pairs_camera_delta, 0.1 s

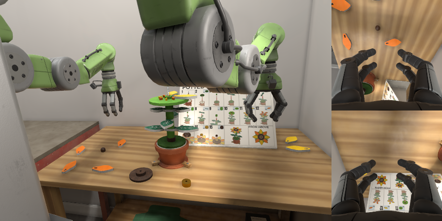R 337 20 681, 8 96 25, -98 3 21, 49, tips 18 -32 147, 18 33 147, -18 32 146, -18 -32 146. L -237 3 911, 8 96 26, 11 -26 96, 48, tips 19 32 147, 18 -32 147, -18 -32 146, -18 32 146. Base. Camera 402, -7 -96 -26

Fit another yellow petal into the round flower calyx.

R: position x=+7 y=+3 z=-1 rotation rx=+0.1 ry=-0.1 rz=+0.5 thumb thumb_x=+0 thumb_y=-1 thumb_z=+0 index index_x=+0 index_y=+0 index_z=+0 middle middle_x=+0 middle_y=+0 middle_z=+0 ring ring_x=+0 ring_y=+0 ring_z=+0 | L: position x=+6 y=-1 z=-3 rotation rx=+0.2 ry=-0.1 rz=+0.6 grip=+1 thumb thumb_x=+0 thumb_y=+1 thumb_z=+0 index index_x=+0 index_y=-1 index_z=+0 middle middle_x=+0 middle_y=+0 middle_z=+0 ring ring_x=+0 ring_y=+0 ring_z=+0 | base forward=+10 left=-42 turn_left=+2.8
